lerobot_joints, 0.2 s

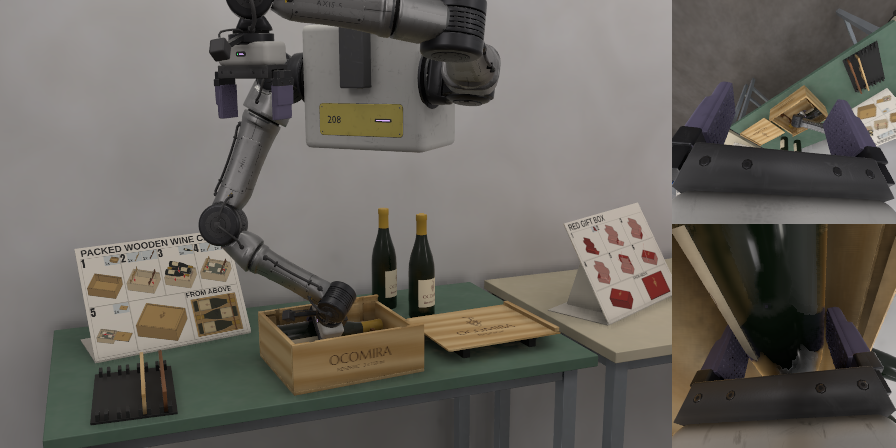R joints 22 21 -115 90 49 -93 137, 6 -177 57, -43 -58 -69, -41 -55 73, 80. L joints 105 22 -91 74 102 -98 52, 607 110 663, 0 0 -100, 0 -100 0, 94. Torso joints 695. Base. Camera 1602 873 748, -83 -52 -21, -52 85 -2
{"right_j1.pos": 21.6, "right_j2.pos": 20.6, "right_j3.pos": -115.3, "right_j4.pos": 89.7, "right_j5.pos": 48.8, "right_j6.pos": -93.4, "right_j7.pos": 136.5, "right_grip.pos": 85, "left_j1.pos": 104.6, "left_j2.pos": 22.1, "left_j3.pos": -90.8, "left_j4.pos": 73.8, "left_j5.pos": 101.8, "left_j6.pos": -98.2, "left_j7.pos": 52.5, "left_grip.pos": 100, "t1.pos": 694.7, "forward.pos": 0.0, "left.pos": 0.0, "turn_left.pos": 0.0}

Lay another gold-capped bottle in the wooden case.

{"right_j1.pos": 22.3, "right_j2.pos": 20.4, "right_j3.pos": -114.7, "right_j4.pos": 91.0, "right_j5.pos": 49.5, "right_j6.pos": -94.8, "right_j7.pos": 137.0, "right_grip.pos": 85, "left_j1.pos": 104.7, "left_j2.pos": 22.1, "left_j3.pos": -90.8, "left_j4.pos": 73.8, "left_j5.pos": 101.8, "left_j6.pos": -98.2, "left_j7.pos": 52.4, "left_grip.pos": 100, "t1.pos": 694.7, "forward.pos": 0.0, "left.pos": 0.0, "turn_left.pos": 0.0}
